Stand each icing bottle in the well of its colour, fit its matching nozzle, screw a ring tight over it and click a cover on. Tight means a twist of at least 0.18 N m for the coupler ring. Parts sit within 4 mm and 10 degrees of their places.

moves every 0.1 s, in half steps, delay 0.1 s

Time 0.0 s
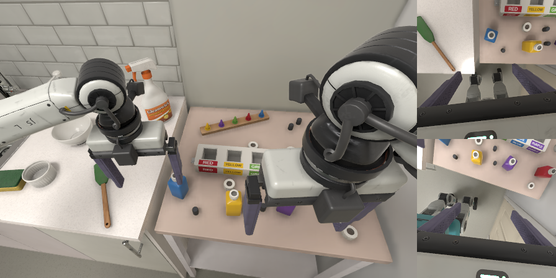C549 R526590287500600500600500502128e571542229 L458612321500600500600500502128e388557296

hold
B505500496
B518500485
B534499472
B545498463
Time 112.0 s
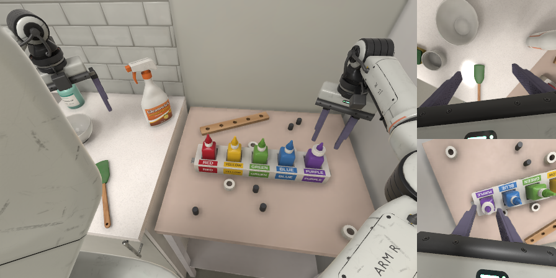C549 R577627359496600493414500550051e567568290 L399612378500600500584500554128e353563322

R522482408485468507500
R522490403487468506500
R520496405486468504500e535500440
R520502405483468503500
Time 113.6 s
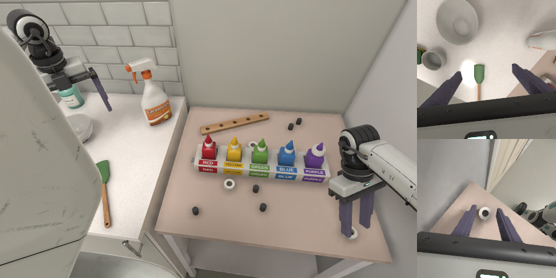C549 R589658306517588456407500464051e583578264 L399611378500600500584500554128e353563322

hold
hold
R501512502
R501524502
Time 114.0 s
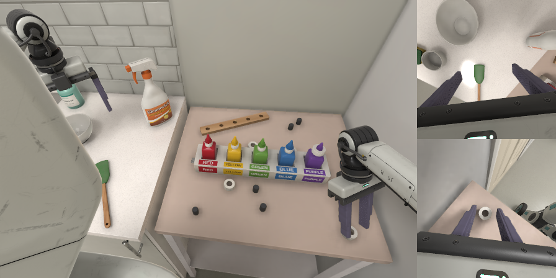C549 R589658307517588456407500463051e583578264 L399611378500600500584500554128e353563322

R500532500
R500532500
R500520500
hold
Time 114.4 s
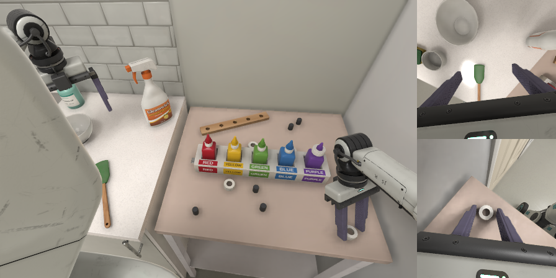C549 R589665306517588456407500463051e582580266 L399611378500600500584500554128e353563322

R500500500
R500500500500500500472
hold
hold
hold
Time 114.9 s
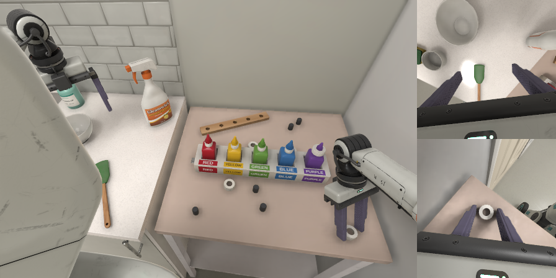C549 R589665307517588456407500463045e582580266 L399611378500600500584500554128e353563322

hold
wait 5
R499500498
hold
hold
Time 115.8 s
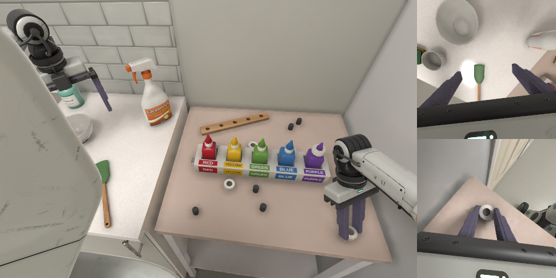C549 R589665306517588456407500463036e582580266 L399611378500600500584500554128e353563322

R500502500
hold
R500498500
R500484500500496500500
R500464500500492500500
R500436500500482500500
R498414501500474500500
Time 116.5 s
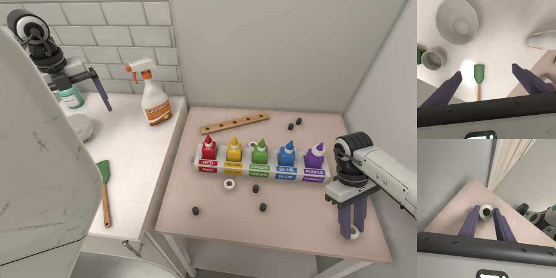C549 R589661306519588457408500460036e583579264 L399612378500600500584500554128e353563322

R495404508500470500500
R490406518497468499500e496468498
R481412533497468499500
R473422548500470500500
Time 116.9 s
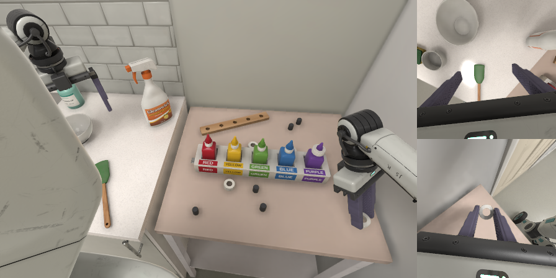C549 R587641308528589463419500441036e583574260 L399611378500600500584500554128e353563322

R464440563500470500500
R458458576500468500500
R455476583500468500500
R452490585500470500500
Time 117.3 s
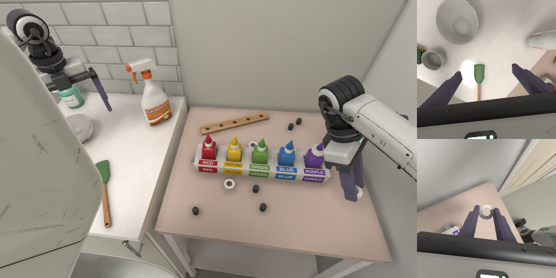C549 R580627322536588470436500423036e578567270 L399611378500600500584500554128e353563322

R450498586500470500500
R450500586500468500500
R453500586503468501500
R453500586503468501500
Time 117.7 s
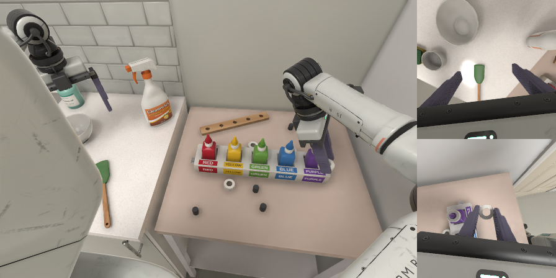C549 R569626341542588478456499410036e569563286 L399611378500600500584500554128e353563322

R452500585502468499500e448490552
R454502581502470499500
R464500563501476502500
R478500540501484502500
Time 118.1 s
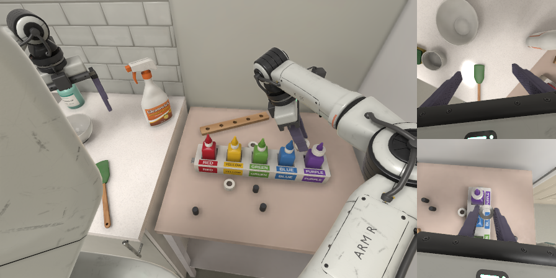C549 R559626360546588489478500402036e557562298 L399611378500600500584500554128e353563322

R491500520
hold
hold
hold
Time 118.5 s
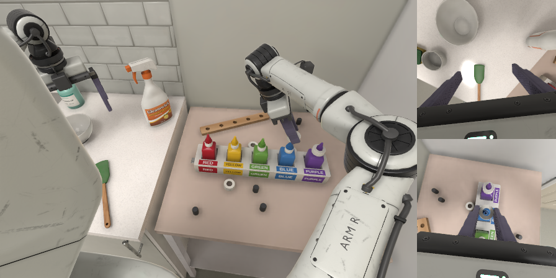C549 R556626365546588493485500401036e554562301 L399611378500600500584500554128e353563322

R500504500
R500510500
R500518500
R500522500
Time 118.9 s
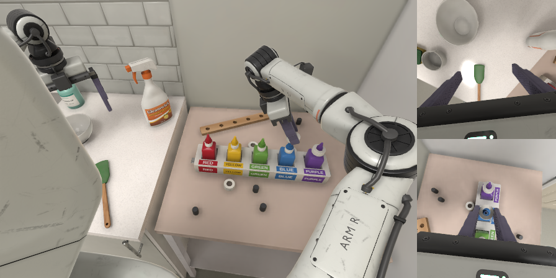C549 R556628365546588493485500401036e554563301 L399611378500600500584500554128e353563322

R500526500
R502526499
R502526499
R499526498
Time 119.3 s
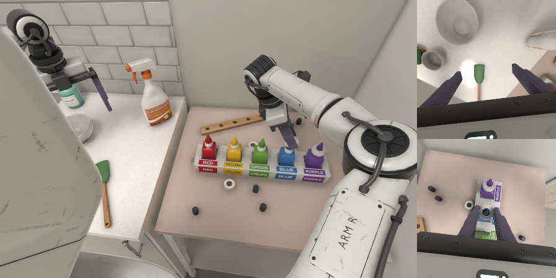C549 R556633365546588493485500401036e554565301 L399611378500600500584500554128e353563322

R499526498
R500522500500498500517
R501512502
R500504500500500500500
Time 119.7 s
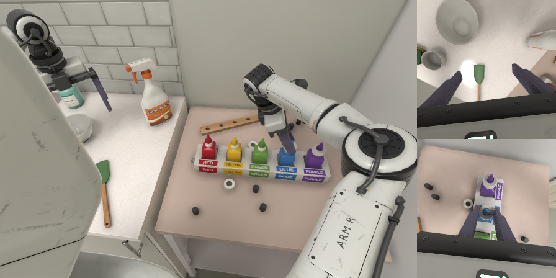C549 R556638365546588493486500401036e555568302 L399611378500600500584500554128e353563322

hold
hold
hold
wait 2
R500500500502500506500
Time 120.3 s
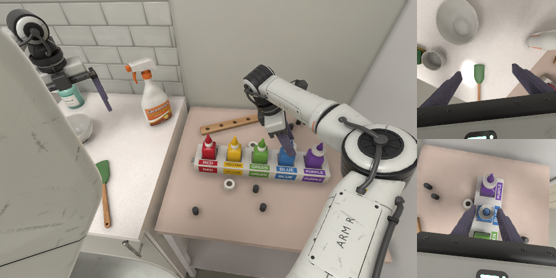C549 R556638365546588493485500401053e555568302 L399611378500600500584500554128e353563322

R500500500503500512500
R498502501504500521500
R497504502504500528500
R498504501504500533500
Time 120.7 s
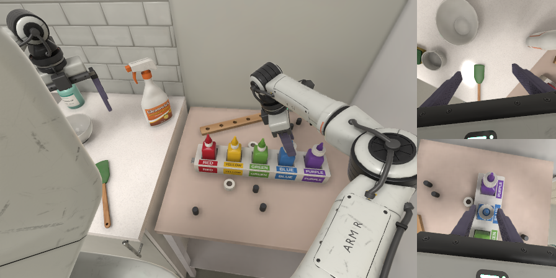C549 R556639365538592495485500401053e558568299 L399611378500600500584500554128e353563322

R497504499505500535500
R497504499504500533500
R498502501503500531500
R498502501503500524500
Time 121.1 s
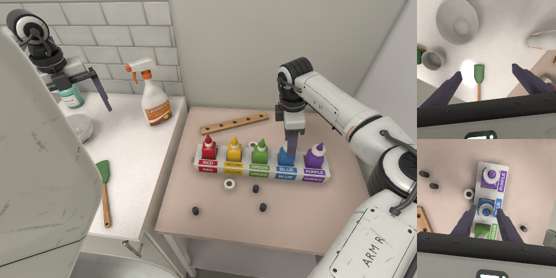C549 R555639365514599498485500401053e565571294 L399611378500600500584500554128e353563322

R498502501503494517500
R498502501501462509500
R500500500499430503500
R502500499500416500500
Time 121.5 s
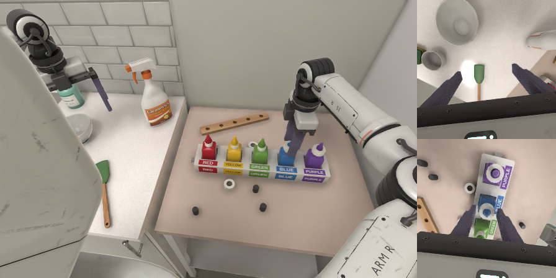C549 R555640365500600500498500400053e567573291 L399611378500600500584500554128e353563322

R502500499500414500500e500496500
R500500500500412500500
R498500501500412500500
R500502500499412498500
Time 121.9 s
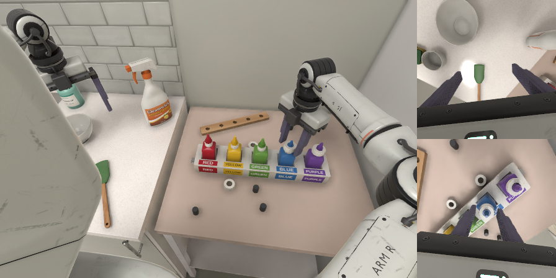C549 R555640365499600500559501419053e568573291 L399611378500600500584500554128e353563322

R500500500502412499500
R500500500500414500500
R500500500500420500500
R498500501500450500500
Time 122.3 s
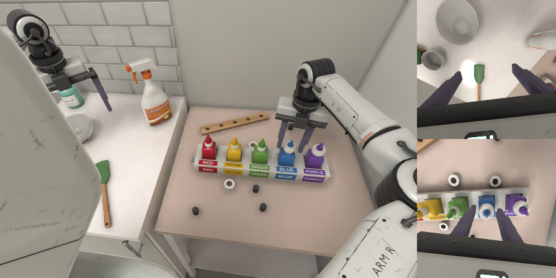C549 R555640365500600500596500473053e568574291 L399611378500600500584500554128e353563322

R500500500500482500500
hold
R500500500500502500470
hold
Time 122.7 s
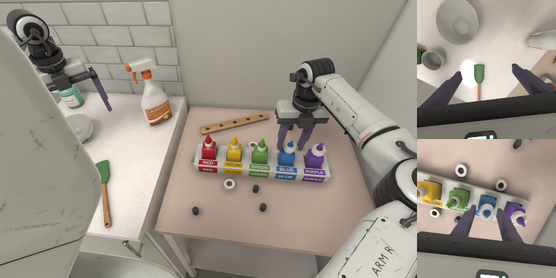C549 R555640365500600500600500496053e568575291 L399611378500600500584500554128e353563322

hold
hold
hold
hold
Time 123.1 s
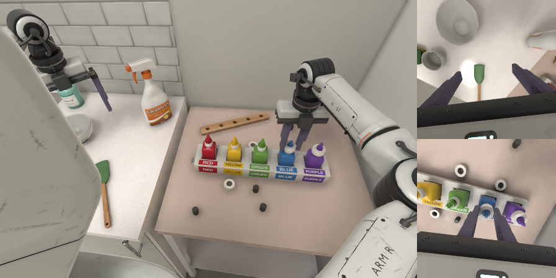C549 R555640365500600500600500495037e568575291 L399611378500600500584500554128e353563322

R500500500500506500500
R500500500500544500500
R500500500500586500500e499490498
R500500500500606500500
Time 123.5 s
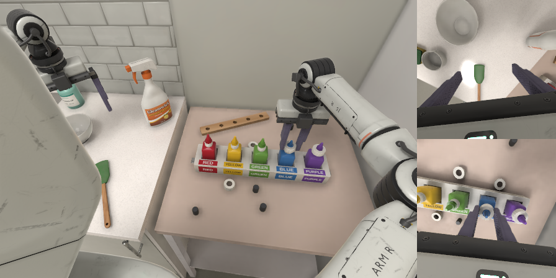C549 R555640365500600500598500481037e568575291 L399611378500600500584500554128e353563322

R500500500500608500500
R500500500500608500500
R499500498500608500500
R497500499500608500500
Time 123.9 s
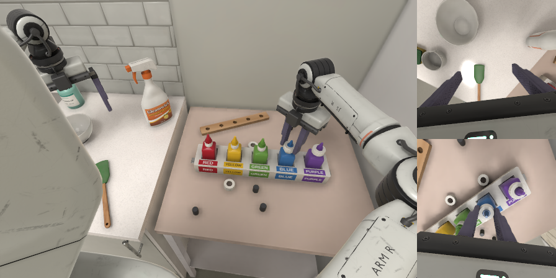C549 R555640365500600500554500416037e568573291 L399611378500600500584500554128e353563322

R498500501498608501500
R498500501499608503500e497490502
R500500500501610502500
R499500498500608500500
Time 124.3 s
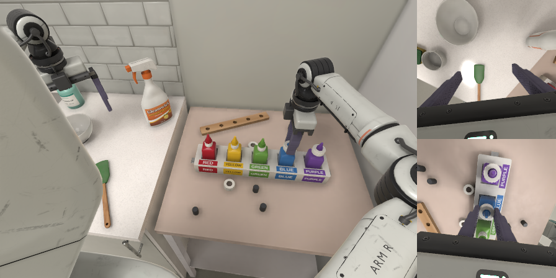C549 R555640365500600500474500403037e567572291 L399611378500600500584500554128e353563322

R498500501500608500500
R497500499500608500500
R497500499501608502500
R499500498501608502500
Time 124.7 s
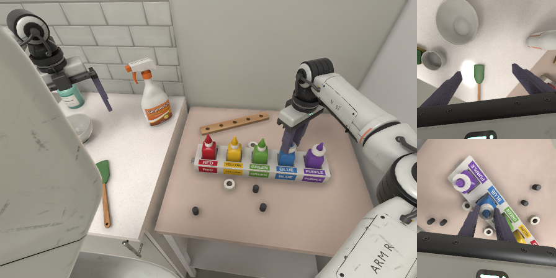C549 R555640365501600500411501453037e567572291 L399611378500600500584500554128e353563322

R498500501499608503500e497492502
R498500501499608503500
R497500499500610500500
R497500499501610502500
